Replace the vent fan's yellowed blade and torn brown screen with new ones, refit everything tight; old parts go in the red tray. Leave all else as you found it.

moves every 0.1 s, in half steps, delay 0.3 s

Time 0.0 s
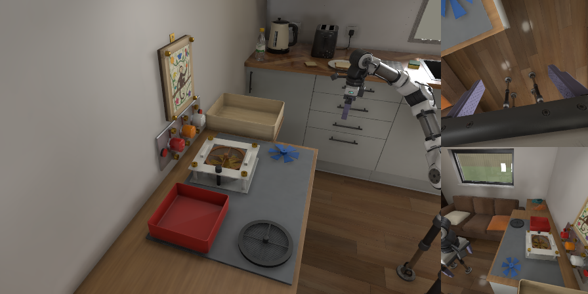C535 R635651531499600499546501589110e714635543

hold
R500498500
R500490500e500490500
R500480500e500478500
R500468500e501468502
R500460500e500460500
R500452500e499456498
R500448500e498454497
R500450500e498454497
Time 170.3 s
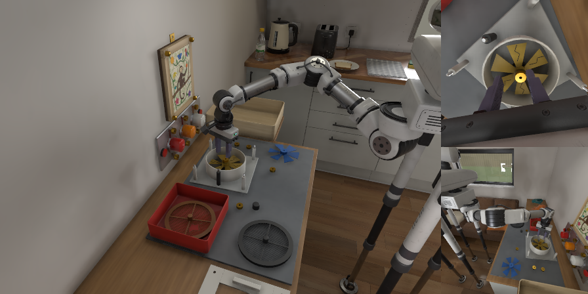C535 R503675488500600500427500568040e587598513

hold
hold
R500514500
R500528500e500520507
R500536500
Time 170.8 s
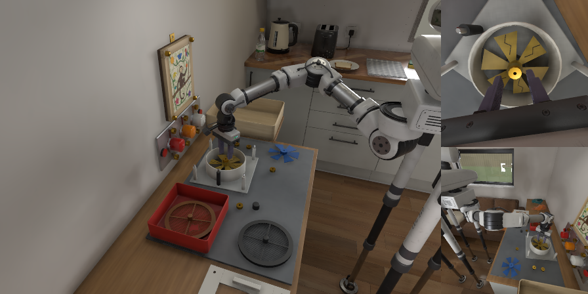C535 R505681492500600500432500574040e589599515

R501532502
R501520502
R500508500
hold
hold
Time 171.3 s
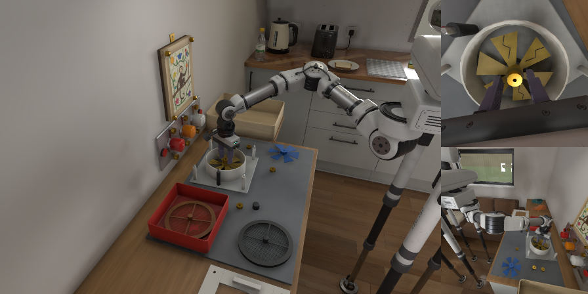C535 R505688492500600500432500574040e589603516

R500500500500500500460
hold
hold
hold
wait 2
R500500500500492500500
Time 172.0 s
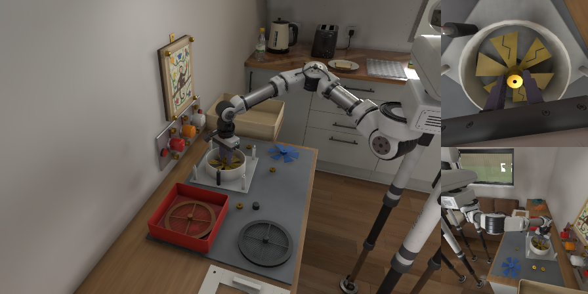C535 R505688492500600500432500574024e588604516

R500500500500454500500
R500500500500410500500
R500500500500388500500
R500500500500382500500
R500500500500382500500
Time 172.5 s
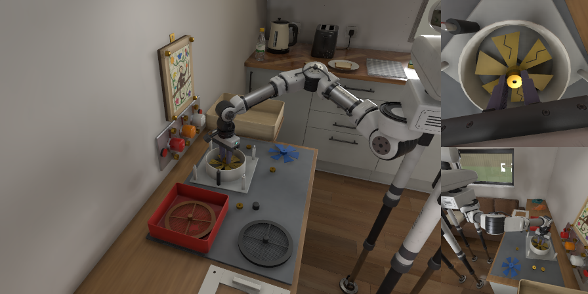C535 R505688492500600500423500564023e589605517

R500500500500382500500
R498498501500382500500
R498498501500382500500
R498498501502382499500
R498498501502382499500
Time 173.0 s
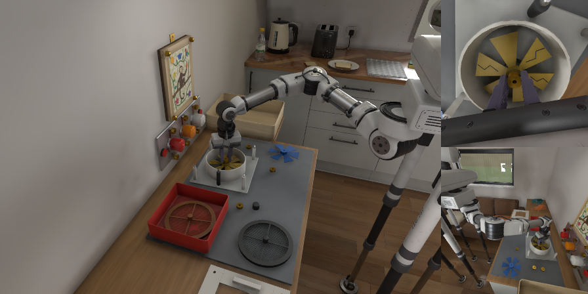C535 R505688492500600500406500467022e590610519

R498498501500382500500
R498498501500382500500
R498498501502382499500
R498498501502382499500
R498498501500382500500
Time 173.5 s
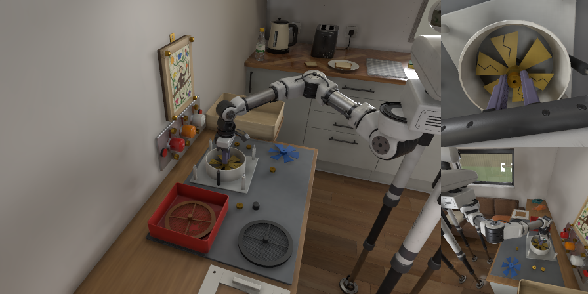C535 R505688492500600500482500402022e590614520

R498498501500382500500
R497498500500382500500
R499498498500382500500
R499498498500382500500
R500498500500382500500
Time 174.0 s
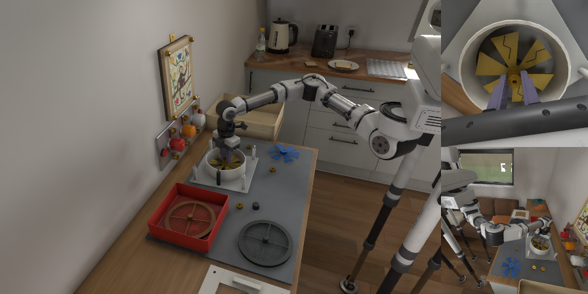C535 R505688492500600500577500436022e590617521

R500498500500382500500
R500498500502382499500
R500498500502382499500
R500498500500380500500
R500498500500380500500
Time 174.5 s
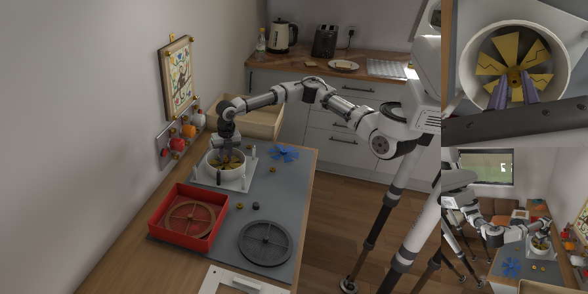C535 R505688492500600500594500535022e590620522

R500498500502390499500
R500498500502430499500
R500498500500472500500
hold
hold
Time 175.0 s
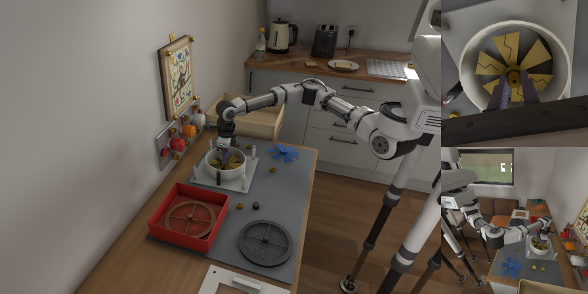C535 R505688492500600500516500599022e590622522

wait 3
R501496502
hold
hold
R500496500500500500510
R500496500500500500508
hold
hold
R500502500500526500500
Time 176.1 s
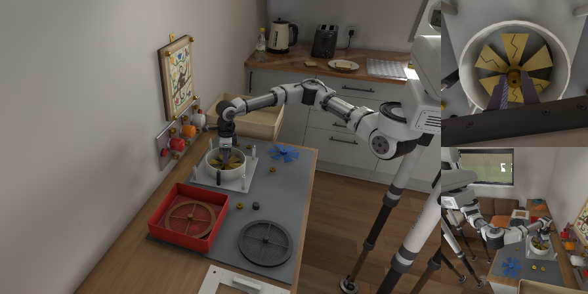C535 R505688492500600500504500600022e590622522

R500502500500570500500
R502500499500604500500
R502500499500616500500
R500500500500618500500
R498500501500618500500
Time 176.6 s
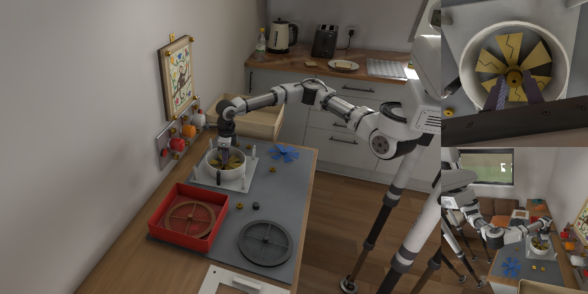C535 R505687492500600500526500597030e590622522

R500500500500618500500
R500500500498618501500
R500500500500618503500
R500500500501618502500
R500500500500618500500
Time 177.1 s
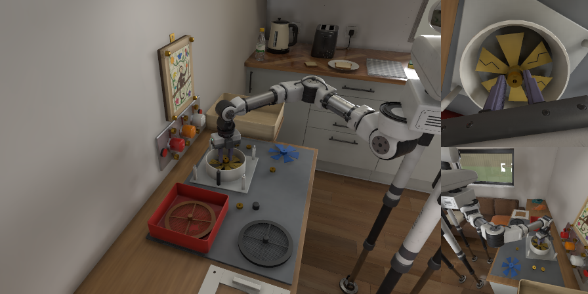C535 R505687492500600500597500526030e590619521

R500500500498618501500
R500500500498618501500
R500498500500618500500e499494498
R500498500500618500500
R500500500500618500500
